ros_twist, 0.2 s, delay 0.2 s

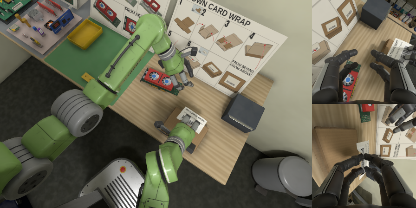R 518 25 114, 73 15 -67, 65 15 74, 0, tips 19 -5 146, 18 5 146, -18 6 146, -18 -5 145. L 623 153 132, 27 -51 -81, -73 -66 18, 30, tips 18 23 147, 18 -23 147, -18 -23 146, -18 23 146. Base. Camera 318 0 717, 24 25 -94, 76 -65 2

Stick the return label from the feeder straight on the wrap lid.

right_twist: {linear: {x: 0.000, y: 0.000, z: 0.000}, angular: {x: 0.00, y: 0.00, z: 0.00}}
right_gripper: {position: 0.000}
right_thumb: {thumb_x: 0.000, thumb_y: 0.000, thumb_z: 0.000}
right_index: {index_x: 0.000, index_y: 0.000, index_z: 0.000}
right_middle: {middle_x: 0.000, middle_y: 0.000, middle_z: 0.000}
right_ring: {ring_x: 0.000, ring_y: 0.000, ring_z: 0.000}
left_twist: {linear: {x: -0.038, y: 0.049, z: -0.004}, angular: {x: 0.04, y: 0.09, z: 0.02}}
left_gripper: {position: 0.030}
left_thumb: {thumb_x: 0.000, thumb_y: 0.000, thumb_z: 0.000}
left_index: {index_x: 0.000, index_y: 0.000, index_z: 0.000}
left_middle: {middle_x: 0.000, middle_y: 0.000, middle_z: 0.000}
left_ring: {ring_x: 0.000, ring_y: 0.000, ring_z: 0.000}
cmd_vel: {linear: {x: 0.000, y: 0.000}, angular: {z: 0.00}}
